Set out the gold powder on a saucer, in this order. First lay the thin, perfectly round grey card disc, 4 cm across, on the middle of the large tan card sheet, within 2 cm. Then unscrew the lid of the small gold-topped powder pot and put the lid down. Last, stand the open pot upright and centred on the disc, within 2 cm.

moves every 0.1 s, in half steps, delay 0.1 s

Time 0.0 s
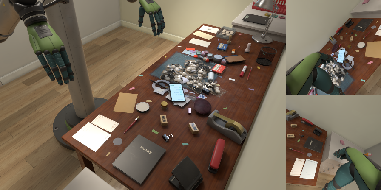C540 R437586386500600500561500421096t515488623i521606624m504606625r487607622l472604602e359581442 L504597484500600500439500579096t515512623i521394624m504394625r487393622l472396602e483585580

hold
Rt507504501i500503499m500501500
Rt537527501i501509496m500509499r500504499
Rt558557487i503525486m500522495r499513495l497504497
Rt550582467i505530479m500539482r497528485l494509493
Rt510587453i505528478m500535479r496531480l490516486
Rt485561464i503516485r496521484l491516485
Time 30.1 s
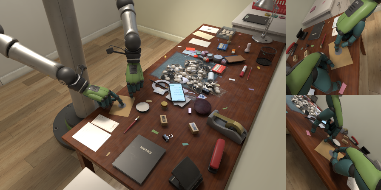C540 R461659421527596495595473483000t533578594i528608622m506540564r490538559l478538555e351583445 L485653442499599512494488599030t515483625i515421626m506456574r490460566l479461560e476588543

R502452499511502495500i501502499 L522448488500498500500i500502499
R506458498521504492500 L541450476498490499500
R509470502530506488500 L561464465496478499500
R510478497534508487500 L573480457494468500500
R508482498534510487500 L575488457493466498500
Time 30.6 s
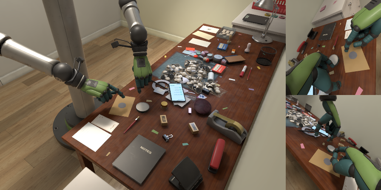C540 R463650422534593511592469475000t533578594i529609621m506540564r490538559l478538555e349579439 L495643435498600510483490598029t515483625i515423625m506456574r490460566l479461560e479585539

R508480498534510487500 L574492459493466496500
R509482502536508486500 L574494459493464496500
R511482501536508486500 L573498457491466496500
R511482501536508486500 L572506458493468496500
R509482502534508487500 L553520467495478497500
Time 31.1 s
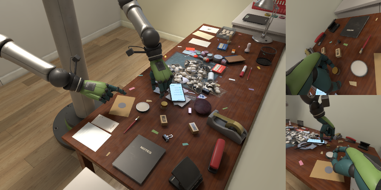C540 R466644423548579539585470456000t533578594i529610621m506540564r490538559l478538555e351582443 L518642422499600502450498586029t515483625i515423625m506456574r490460566l479461560e480577522

R509484502534508487500 L529534478498490499500
R509484502534508487500 L511532489
R509484502534508487500 L503514495499498498500
R509484502534508487500
R509486502536508486500
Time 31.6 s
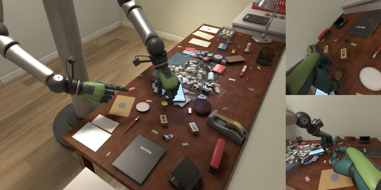C540 R469638424560556556577476441000t533578594i529610621m506540564r490538559l478538555e355586449 L521647419500600500445499584029t515483625i515423625m506456574r490460566l479461560e479572514

R511486503534508487500
R509484504534508487500
R509484504534508487500
R509486502534508487500
R509486504534508487500
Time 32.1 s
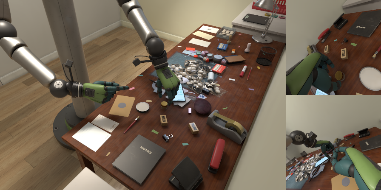C540 R472633425571528565570487430000t533578594i529610621m506540564r490538559l478538555e360588454 L521647419500600501445499584029t515483625i515423625m506456574r490460566l479461560e479572515

R510486506534508489500e514504513
R509486504532508489500e511504510
R509488502527508491500
R505494503517504493500
R501498502
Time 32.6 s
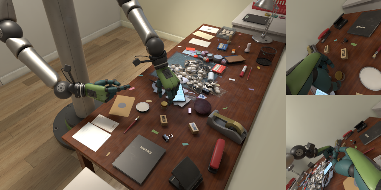C540 R474629426576504565565500424000t533578594i529610621m506540564r490538559l478538555e363589457 L521647419500600501445499584029t515483625i515423625m506456574r490460566l479461560e479572515

hold
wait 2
Rt500497504i499500500
Rt498481519i495499501m500500502r500500501
Rt493456531i491495503m500501505r500500502l501500501
Rt488422525i490494503m501503509r500501505l501500502
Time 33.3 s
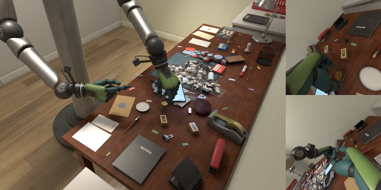C540 R474629426576503565565500424000t532568606i525609622m506540565r490538559l478538555e363589458 L521647419500600501445499584029t515483625i515423625m506456574r490460566l479461560e479572515

Rt487435512m501502507l501501504
Rt488454499i495500500m500502505
Rt493479496
Rm500501501r500501501l500500501
Rt499501500i500499500r500502502l500500501 Lt500498499i500501500
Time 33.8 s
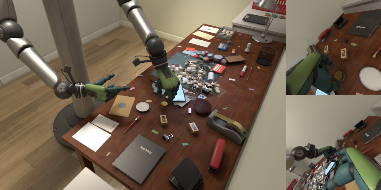C540 R474629426576503565565500424069t516491624i515606624m506543574r490539564l479539559e363589458 L521647419500600501445499584029t515483625i515423625m506456574r490460566l479461560e479572515

Rt500509501i500493502 L500510500t500497499i500502500
Rt500514501i500489502 L500522500t501486497i502513498m500500498r500500498l500500499
Rt500512500i500485501r500500501 L500530500498500501500t500499500i500503500m501500500r499500500l499500500
Rt500510499i500487500 L500528500t500489498i501511498m500500499r500500499l500500499
Rt500510500i500490500 L500520500t499506501i499495501m500500501r500500501l500500501
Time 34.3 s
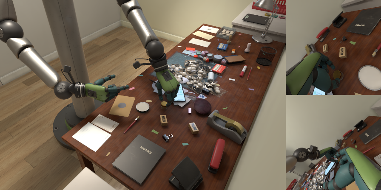C540 R474629426576504565565500424048t516504625i515591626m506544574r490540566l478539559e363589458 L522652419500600500446500584018t516476623i516430625m507457573r490460565l479461559e479570511

Ri500489500
Rt500506500i500490500 Lt500507501
Ri500496500 Lt500503501
Ri500497500
Rt500503500
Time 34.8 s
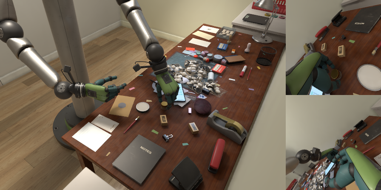C540 R474629426576503565565500424031t516514624i515578626m506544574r490540566l478539559e363589458 L521654419500600500446500584025t515481625i515426625m506457574r490460566l479461560e478569510

Rt500501500i500497500 Lt500497500i500501500
Rt499500500i500499500 Lt500493500i500504500
Rt500501500
Lt500495500i500505500
Rt500502500 Lt500495500i500505500
Lt500495500i500505500
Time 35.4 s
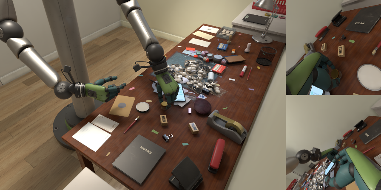C540 R474629426576503565565500424028t515516624i515576626m506544574r490540566l478539559e363589458 L522654419500600500445500584015t515474625i515431625m506457574r490460566l479461560e478569510

Lt500500499i500502500
Lt500495499i500505499r500500499l500500499
Lt501490497i501510497m500500497r500500497l500500497
Lt502485496i502514496
Lt501486496m500500497r500500497l501500497
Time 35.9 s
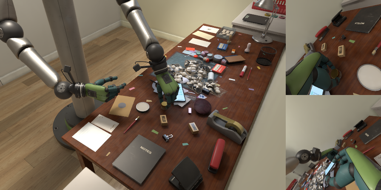C540 R474629426576503565565500424028t515517624i515576626m506544574r490540566l478539559e363589458 L522654419500600500445500584012t515472624i515433625m506456572r490460564l479461558e478569510

Lt501485496m500500497r500500497l501499498
Lt501486496i502514496m500500497r500500497l501499498
Lm500500497r500500497l500500498
Lm500500497r500500497l500500498
hold
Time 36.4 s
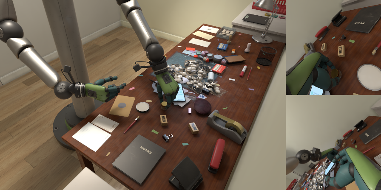C540 R474629426576503565565500424028t515517624i515576626m506544574r490540566l478539559e363589458 L522654419500600500445500584012t515471624i516433625m506456568r490460560l479460555e478569510

Lm500500497r500499497l500499498
hold
L500482500
L500458500m500499498r499499499l500499498
L493438504500502500500
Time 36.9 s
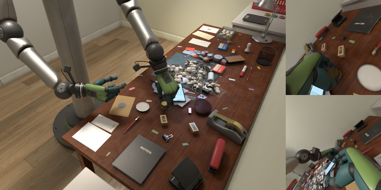C540 R474629426576503565565500424028t515517624i515576626m506544574r490540566l478539559e363589458 L522651419500600500445500584012t515471624i516433625m507456564r491459557l479459552e479572514

L482428509500504500500
R505500505 L464430520500508500500t502486496r500498499
R511500511 L444438532500512500500e501538566
R516500514 L426452541500514500500e512532574
R516500514 L415464546500516500500e511526572
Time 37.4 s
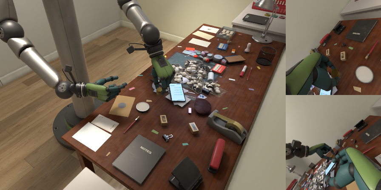C540 R476629427576503565565500424028t515517624i515576626m506544574r490540566l478539559e364590458 L512634424500600499451501587012t515471624i516433625m507455563r490457556l478458551e480582531

R516500514 L411472547501518502500e501524564
R514500515 L411474547501518502500
R517502516498502501500 L424478539502516501500
R516500514 L444482530502512501500
R511500510 L467490517
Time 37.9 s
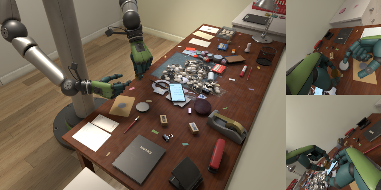C540 R480629432577504564564500423028t515517624i515576626m506544574r490540566l478539559e367590461 L490626436500600500464500593012t515471624i516433625m507455563r490457556l478458551e479587545

hold
hold
hold
hold
hold
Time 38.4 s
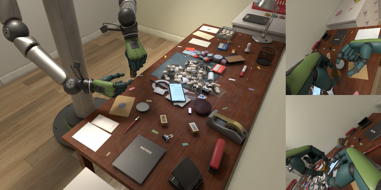C540 R481629432577504564564500423028t515517624i515576626m506544574r490540566l478539559e367590461 L488625438500600500466500594012t515471624i516433625m507455563r490457556l478458551e479588546

R504500501500494500500t500503500i500497500 L499500498498512501500
R509500502500488500500t500504499i500495499r500500499 L499500498498522501500
R515498502501482498500t500502500i500498500r500501500 L502500499500528500500
R516500504502478499500t500502500i500497500r500501500 L500498500500530500500
R519500509500482500500t500500501i500501500r500500501 L500500500500530500500
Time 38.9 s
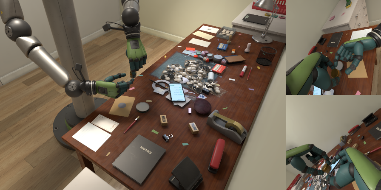C540 R484629433568503573573500432023t515520624i515573625m506543574r490541566l478539559e375586456 L488625438500600500485500599012t515471624i516433625m507455563r490457556l478458551e484585546

R521500515500488500500 L502500501500526500500
R519500518
R514500515500498500500 L500498500500504500500
hold
R502500501
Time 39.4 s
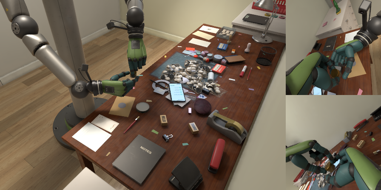C540 R488629437564503577577500436023t515520625i515573625m506544574r490540567l478539559e382584456 L488625438500600500497500600012t515471624i516433625m507455563r490457556l478458551e487583546

R500500500
hold
Rt500504499i500498500
Rt500507499i500496500
R501500498
Ri500496500
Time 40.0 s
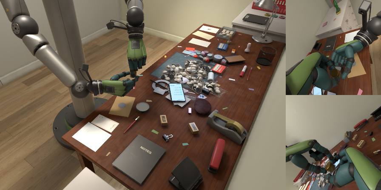C540 R488629437564503577577500436017t515525624i516571625m506544574r490540567l478539559e381584456 L488625438500600500497500600012t515471624i516433625m507455563r490457556l478458551e487583547

R500498500t499503500i499496500
Rt500498500
R500500500t500499500i499500500
Rt501507498i501492498m500500499r500500498l501501499
Rt502517496i503484496m500500497r500500497l501501497
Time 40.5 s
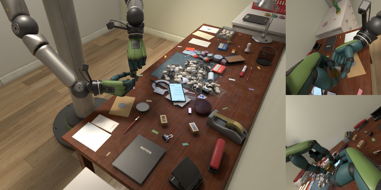C540 R488629437564503577577500436015t515525624i515568625m506543574r490540566l478539559e381584456 L488625438500600500497500600012t515471624i516433625m507455563r490457556l478458551e487583547

Rt502522493i504478493
Rm500500497r500500497l501500497
Rt502521494m500500497r500500497
Rm500500497r500500497l500500498
Ri502479493m500500497r500500497l500500498
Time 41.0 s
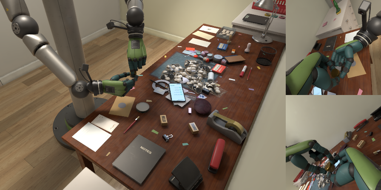C540 R488629437564503577577500436011t515529624i516566625m507544569r490540561l479540555e382584456 L488625438500600500496500600012t516471624i516433625m507455563r490457556l478458551e487583547

Rm500500497l500500498
Rm500500497r500501497l500501498
Lt501490497i501511497
Rm500500497r500501498l500501498 Lt500497499i500504499
Lt500501500i500499500
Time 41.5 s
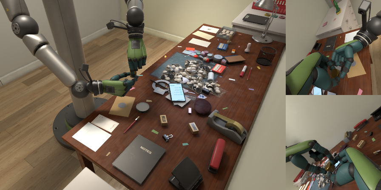C540 R488629437564503577577500436011t515528624i515566625m507544565r490541558l479541552e382584456 L488625438500600500496500600013t516472624i515433625m507455563r490457556l478458551e487583547

Rm500501498r499501498l500501499 Lt500501500
Lt500501500i500498500
Lt500502500i500498500
Lt500507500i500494500m500500502r500501501l500501501
Lt500508500i500494500m500501506r500501502
Lr500502506l500501504
Lm500500506r500501504l501503505
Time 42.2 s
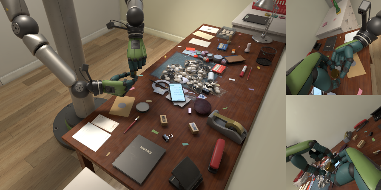C540 R488629437564503577577500436012t515528624i515566625m507545563r490542556l478542551e382584456 L488625438500600500497500600024t515480624i516426625m507456567r490458557l478459551e487583547

Lm500500506r500502507l501502506
Li499498500r500501505
L500502500499500502500i499497500r500501504l500499503
L502502499498498509500l500500502
L506500500496494516500
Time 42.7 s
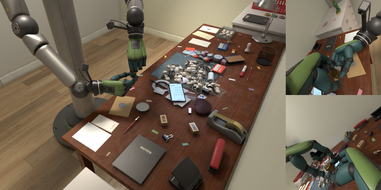C540 R488629437564503577577500436012t515529624i515566625m507545563r490542556l478542551e382584456 L488625438498600499496501600026t515482624i515425625m507456574r490460565l478461559e487583547

L509500502494492522500
L509500504491490529500i500497500
L509500504490488532500
L509502504490488532500
L511502503490488532500i499497501
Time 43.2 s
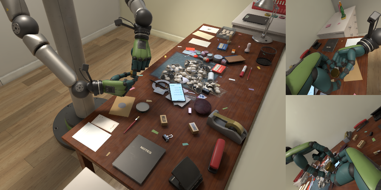C540 R488629437564503577577500436012t515529624i515567625m507545563r490542556l478542551e382584456 L489625438474596492487505599026t515482624i516425625m507456574r490460566l478461559e486584550

L511500503490488532500
L512502505490488534500i498496501
L512504505490488534500
L509504504490488532500i498497500
L505504503490488532500
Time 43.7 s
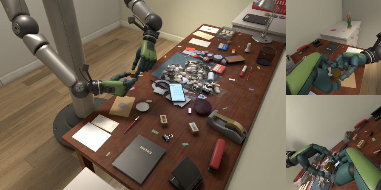C540 R488629437564503577577500436012t515529624i515567625m507545563r490542556l478542551e382584456 L490625439448583479474508596028t515482624i514422626m507456574r490460566l478461559e484586553

L505504503490490534500
L507504504490490534500i500502499
L507504504490488532500i501503499
L505504505490488532500i501502500
L507504504490488534500i501501500
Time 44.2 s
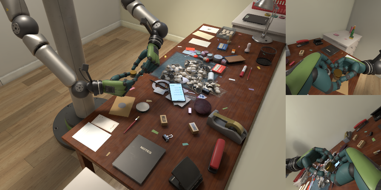C540 R488629437564503577577500436012t515529624i515567625m507545563r490542556l478542551e382584456 L491625439429561466462507592027t515482624i514424625m507456574r490460566l478461559e479589553

L507504504490490534500
L505504503490490532500
L505504503491490529500
L503504503492490525500
L503504503495494518500
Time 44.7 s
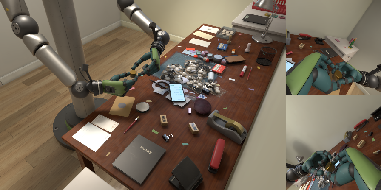C540 R488629437564503577577500436012t515529624i515567625m507545563r490542556l478542551e382584456 L493625440418535454452502588027t515482624i515424625m507456574r490460566l478461559e474590550

L500502500498498509500
hold
hold
hold
L488500495497498505500
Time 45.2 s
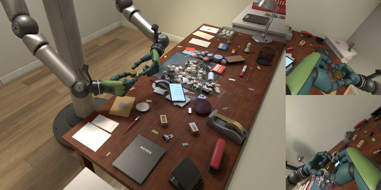C540 R488629437564503577577500436012t515529624i515567625m507545563r490542556l478542551e382584456 L493625440417529452450500587027t515482624i515424625m507456574r490460566l478461559e474591550

L475502490494496508500t500495500i501505500l501499499
L470502487495496505500t500499500i500502500l501500500
L474502486499498502500t500498500i500502500
L485502492t500492499i500507499m500500498r500499498l500500499
L495500495t500498500i500502500m500500501r500499500l500499500
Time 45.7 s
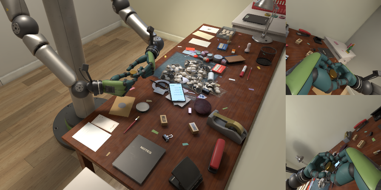C540 R488629437564503577577500436012t515529624i515567625m507545563r490542556l478542551e382584456 L487625437417525450448500586021t516478624i515429625m507456573r490460565l479461559e469592549

Lt500494499i500507499m500500499r500500499l500499499
Lt499504501i499496501m500500501r500500501l500500501
Lt499500501i499500501
L498500499t500498501i500503501
L495500497t500495500i500506500
L493502498t500497499i500504499
